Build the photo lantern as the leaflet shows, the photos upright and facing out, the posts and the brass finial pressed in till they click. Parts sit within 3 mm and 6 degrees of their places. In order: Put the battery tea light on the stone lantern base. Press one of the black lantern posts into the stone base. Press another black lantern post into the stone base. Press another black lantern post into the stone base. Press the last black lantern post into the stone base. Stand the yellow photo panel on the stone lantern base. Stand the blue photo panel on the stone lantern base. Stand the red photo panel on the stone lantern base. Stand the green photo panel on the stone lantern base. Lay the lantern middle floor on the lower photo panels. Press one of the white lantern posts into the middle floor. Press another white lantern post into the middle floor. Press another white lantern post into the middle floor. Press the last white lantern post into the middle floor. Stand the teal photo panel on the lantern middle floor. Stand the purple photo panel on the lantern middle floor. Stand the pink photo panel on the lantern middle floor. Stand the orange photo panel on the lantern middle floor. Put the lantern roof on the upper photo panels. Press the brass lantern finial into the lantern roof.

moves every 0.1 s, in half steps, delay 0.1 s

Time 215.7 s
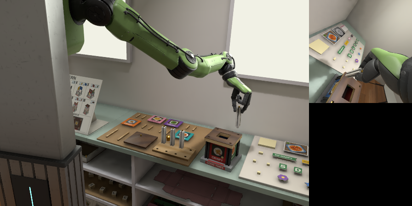C521 R596612528488597480583498444006t516531625i516560626m507544568r490541560e528556499

hold
hold
hold
hold
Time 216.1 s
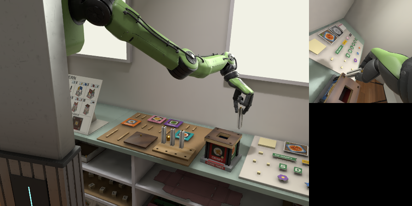C521 R596612528488597480583498444006t516531625i516560626m507544568r490541560e528556499

R499510498
R498518499
R498524499502500501500
R500522500
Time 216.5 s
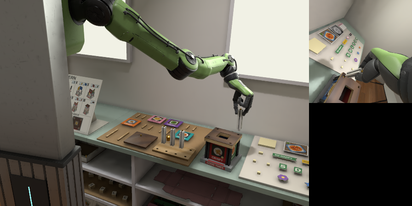C521 R596615528488597480583499444006t516531625i516560626m507544568r490541560e527557499

R498514499
R500504500
R500500500
hold
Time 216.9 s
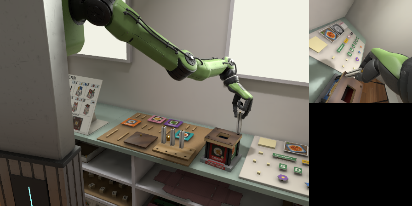C521 R596617527488597481583499444006t516531625i516560626m507544568r490541560e527557500

hold
R502502499499500502500
R504504499500500506500
hold
hold
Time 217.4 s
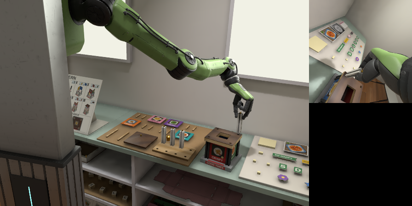C521 R596618527485597481583502444006t516531625i516560626m507544568r490541560e527556502

hold
hold
hold
R500502500
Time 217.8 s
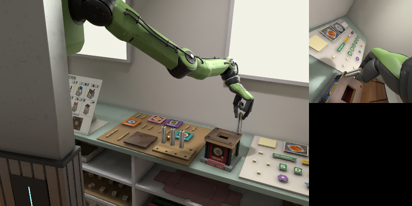C521 R596618527485597481583502444006t516531625i516560626m507544568r490541560e527556502

R500504500499498502500
R498504499
R498502499
R500504500t500507498i501494499
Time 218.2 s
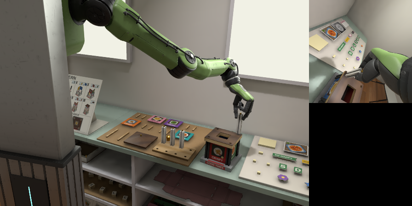C521 R596619527485597481583502444006t516531625i516560626m507544568r490541560e527556502

R501506498
hold
hold
hold
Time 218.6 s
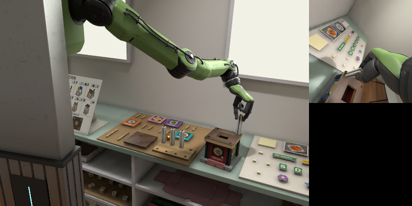C521 R596619527485597481583502445005t516532625i516560626m507544568r490541560e527556502

R498504499501498498500
R498510499501498496500t499506498i500494498
R498514499m500500501
R498518499502500501500t500505499r500500501
R499522498i501495499
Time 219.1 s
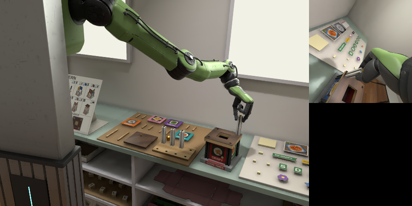C521 R596621527486597482584501445005t515532624i515560626m507544568r490541560e526557501

R499520498m500500501
R497520497t501505499r500500501
R495524494500500500500
Ri500496499
